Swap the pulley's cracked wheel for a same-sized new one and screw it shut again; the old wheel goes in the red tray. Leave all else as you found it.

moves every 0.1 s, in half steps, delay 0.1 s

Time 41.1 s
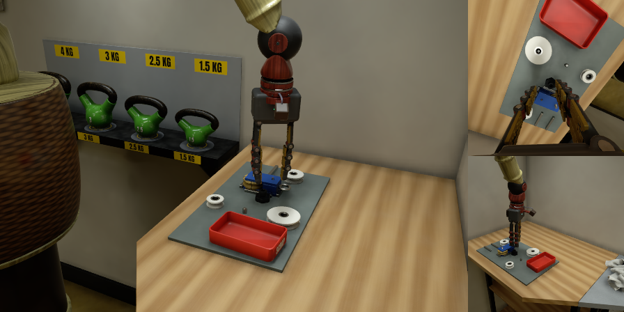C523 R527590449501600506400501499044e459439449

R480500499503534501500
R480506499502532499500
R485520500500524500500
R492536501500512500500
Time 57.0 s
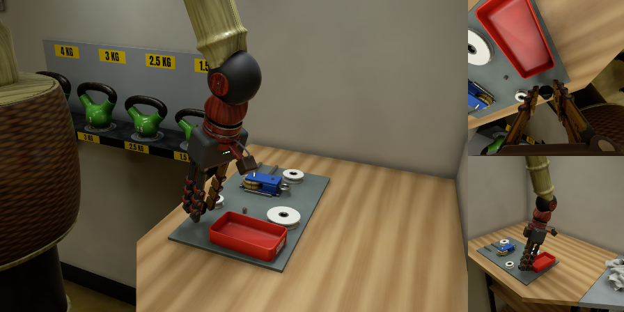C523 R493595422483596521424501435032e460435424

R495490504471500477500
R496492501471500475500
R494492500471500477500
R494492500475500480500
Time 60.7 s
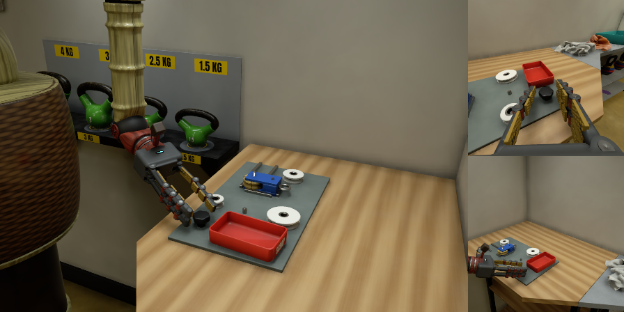C523 R489599428563535430425500433048e437470474

R490460506
R495474504
hold
Re545496516
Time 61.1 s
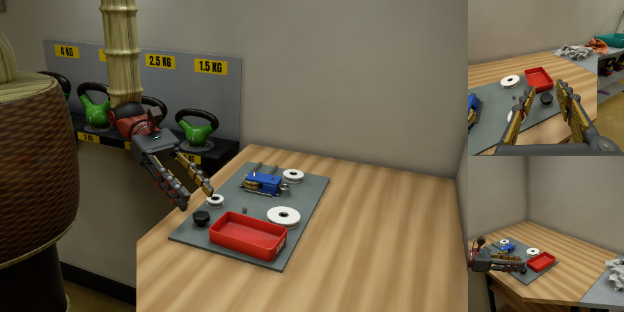C523 R488593429563535430425500433048e435465474

Re545496516
hold
R496496500
Re519498505
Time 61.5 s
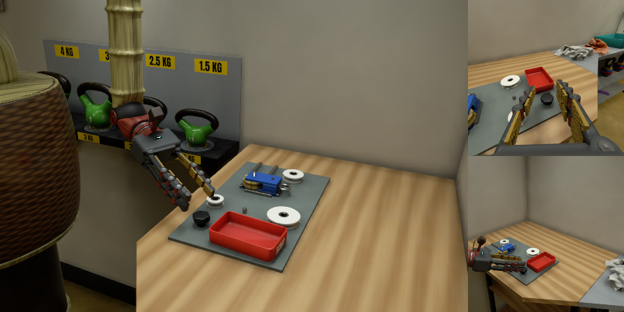C523 R488594429562535430425500434048e439465475

Re516500507
hold
hold
hold
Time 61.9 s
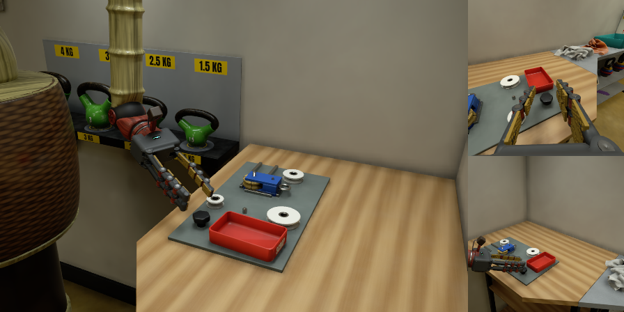C523 R488594429562535430425500434048e440465476

hold
R505482507505498507507
R515470516510494513500
R527474524514492520500
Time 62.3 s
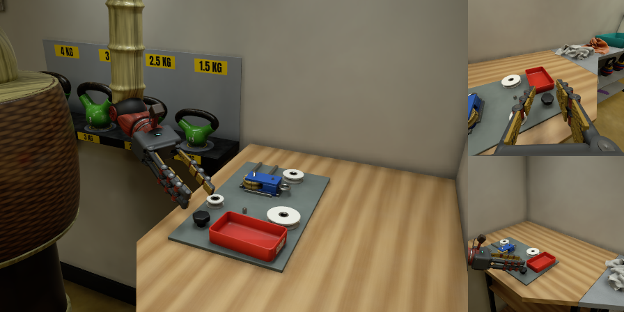C523 R490591431562540432427499432049e439459475

R533492530519490527500
R539498534522490528500
R538500535523488530500
R536500535523488530500
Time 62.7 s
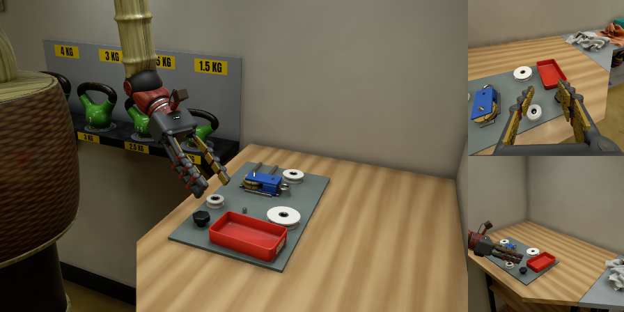C523 R498590438556561445433495426055e437445471

R535498533523488530500
R538498535521488530500
R538498535521488530500
R536498535523488530500
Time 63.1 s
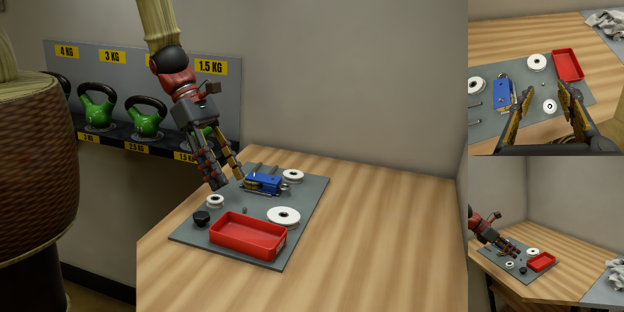C523 R506591446544580460441492419055e441436467

R535498533523488530500
R532498530519490527500
R528500527519492525500
R523500525517492521500
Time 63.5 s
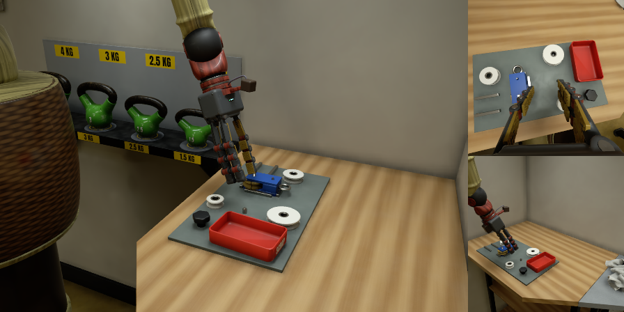C523 R514591453529593476449493414055e453430465

R517500521514492518500
R513498516513492516500
R513498516512494514500
R516498519512494514500
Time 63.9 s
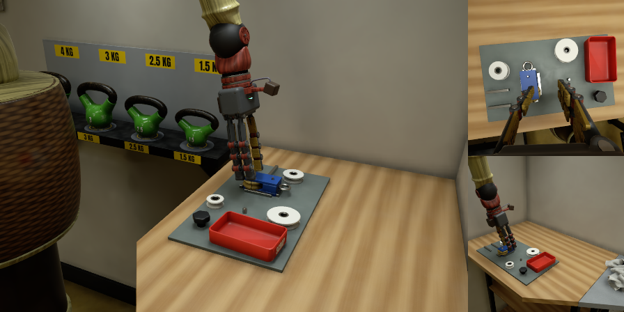C523 R519591457518597486454495411055e461429463

R520498522514492518500
R523496525514492520500
R521502526516492517500
R515510522514492514500
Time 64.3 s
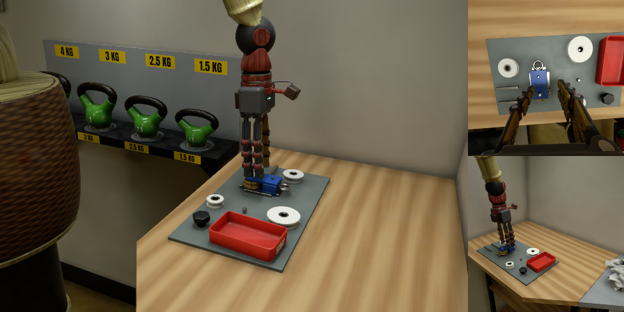C523 R524591462505600496460498408055e465433461

R508508514508496510500
R501502504
hold
hold
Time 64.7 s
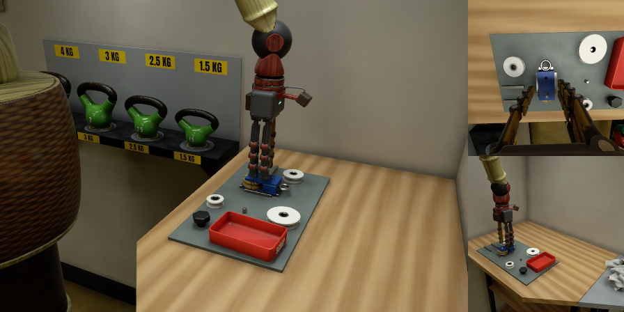C523 R525593464500600499462499408055e467436461

hold
hold
R498498501
R498506501
R497514499502500499500
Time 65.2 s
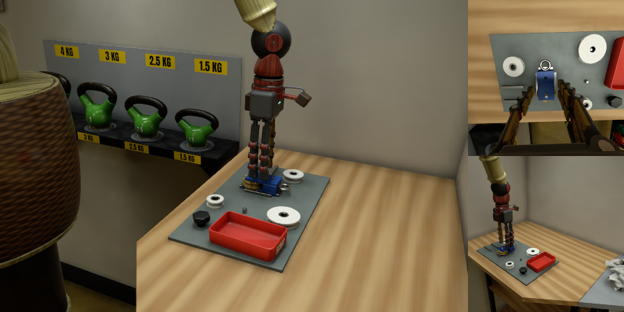C523 R526593464500600499461499408055e467437461

R497514499
R499510498
hold
hold
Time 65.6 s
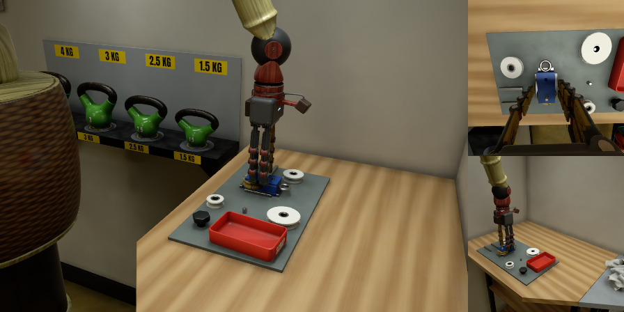C523 R526597464500600500461500408055e469439460

R496496500500500500460
R496496500500500500460
R497496499500500500460
hold
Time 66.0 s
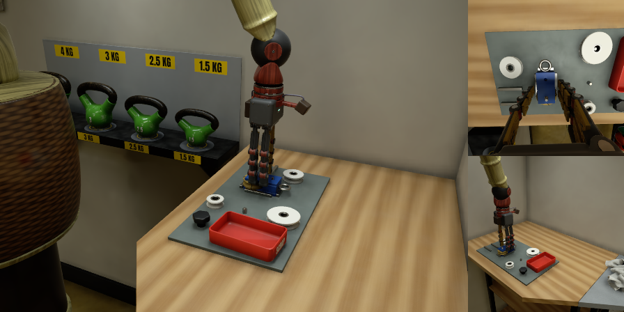C523 R525597464500600500461500408055e469439460

hold
R498496501500500500460
R498496501500500500460
R497496499499500498490
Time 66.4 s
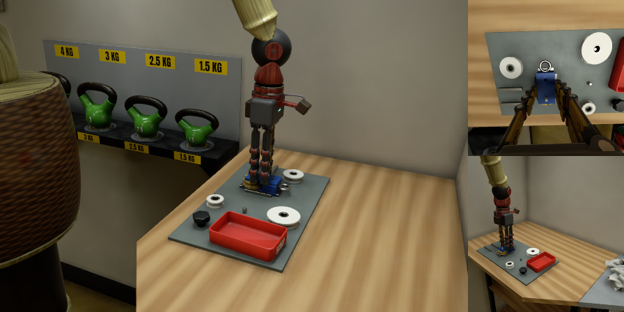C523 R526597464500600500461500408041e469439460

R496496500499500498490
R496498500500500500490
hold
hold
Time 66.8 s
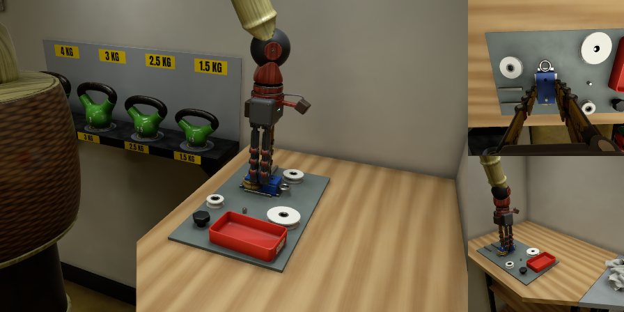C523 R525597464500600500461500408041e469439460

hold
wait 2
R497484499
R498472501
R498464501
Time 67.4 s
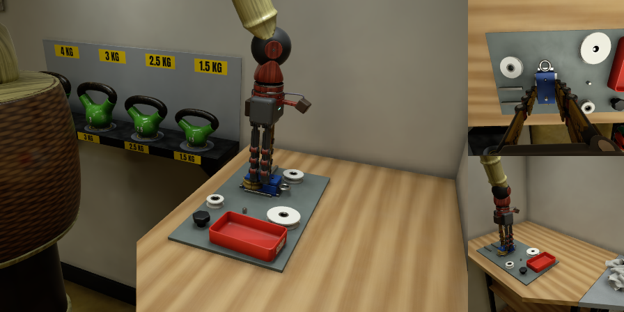C523 R526595464500600500461500408041e467437460

R497466503
R501470523
R504476548
R506486573500502500500
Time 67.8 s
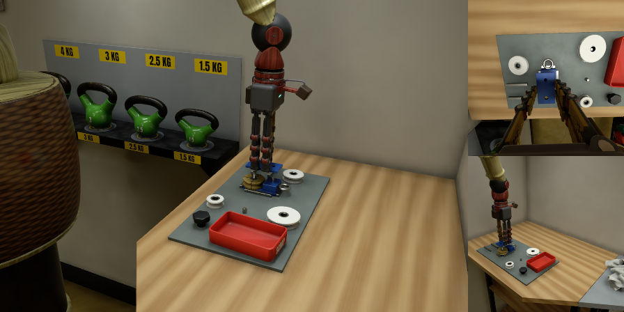C523 R526589469500600500461500408041e465434463

R507498588
R505514588
R504526574
R502534542
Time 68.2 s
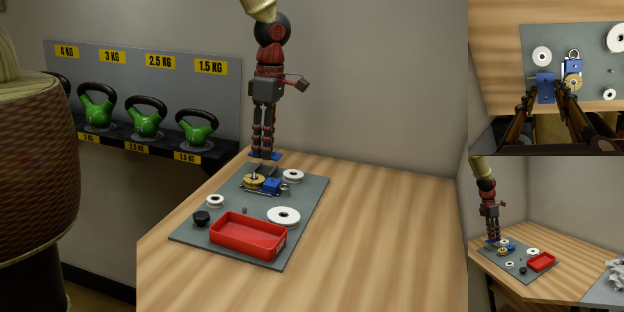C523 R528592488500600499461499408041e466438474

R499536513
R497522499
R497506497
hold
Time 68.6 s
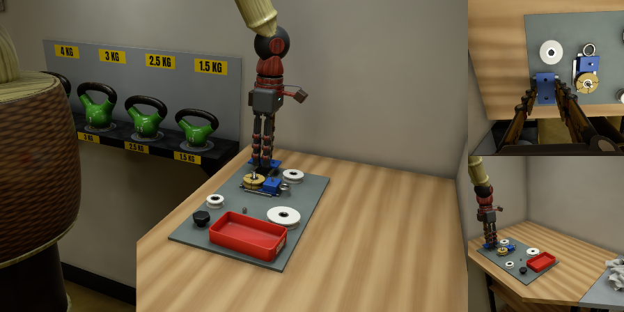C523 R528598489500600500461500408041e469442476

hold
R498496501
hold
hold
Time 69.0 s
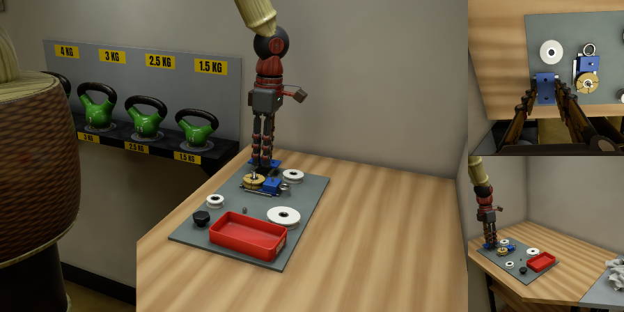C523 R528598490500600500461500408041e469442476

hold
R497502499
R498512501
R498516501
R498514501500500500514
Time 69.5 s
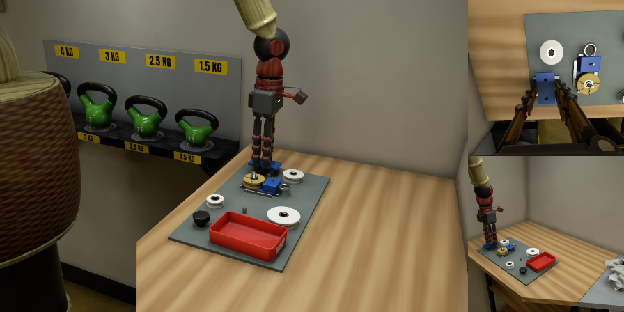C523 R528600490500600500461500408041e470444476

R497506499
hold
hold
hold
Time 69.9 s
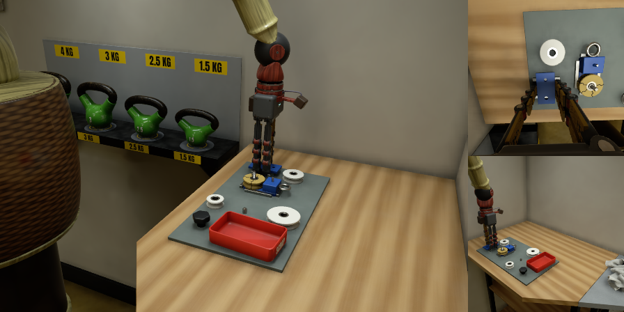C523 R528602490500600500461500408047e470445476

hold
R496496500
hold
hold
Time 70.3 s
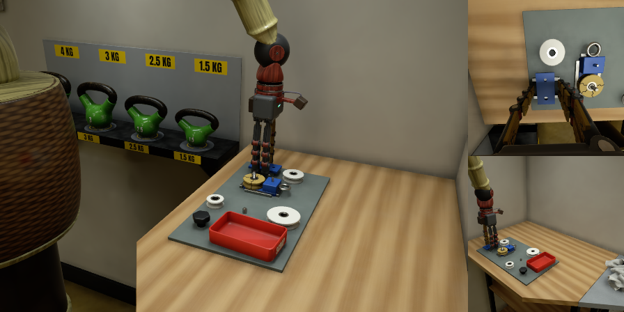C523 R528602490500600500461500408055e470445476

hold
R497470499499502498511
R496446495496502495500
R490450487490506485500
R480476478485510478500
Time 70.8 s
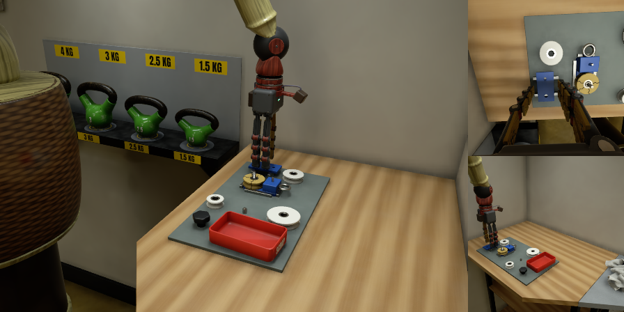C523 R528595489503600498459499409058e466438476

R481490480482510477500
R486492482482510477500
R487492484484510476500
R484492483484508476500
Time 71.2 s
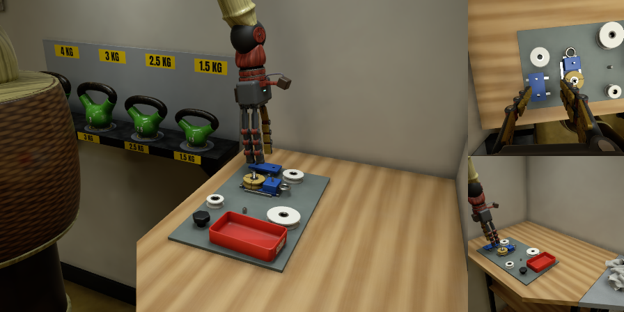C523 R525593485520597485452497412066e461434480

R484492481484508476500
R484490481481510475500
R483490479480512471500
R481490480479512470500
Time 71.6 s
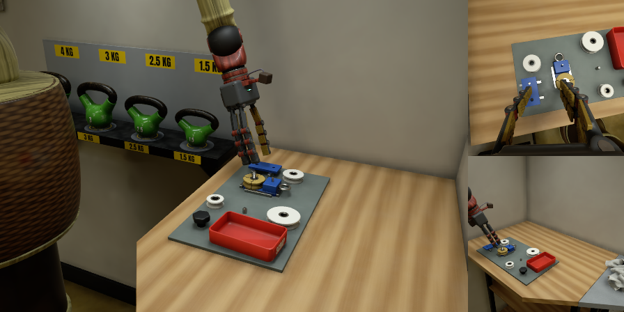C523 R521592481535590472445496416066e456434485

R480490478480512471500
R482490477480512471500
R482490477480512471500
R482492477480512471500
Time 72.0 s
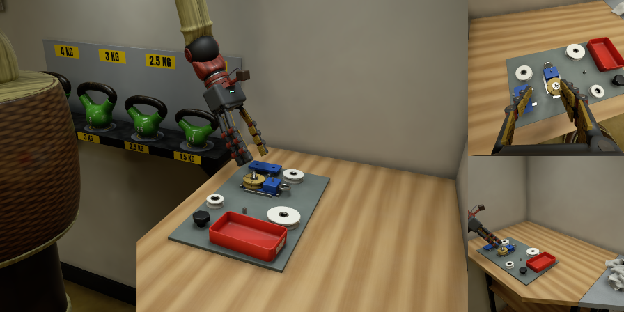C523 R518591476550575457437497422066e454439492

R482494477483510473500
R491510478487508479500
R504526477491504488500
R505522485496502495500
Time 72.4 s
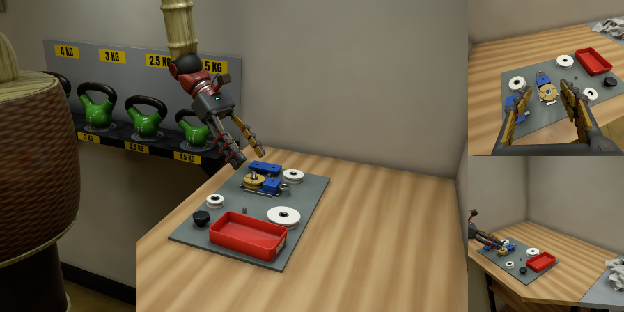C523 R516592471558561446432500427066e456449497

Re479526491
R497496499499500498500
R495496498
hold
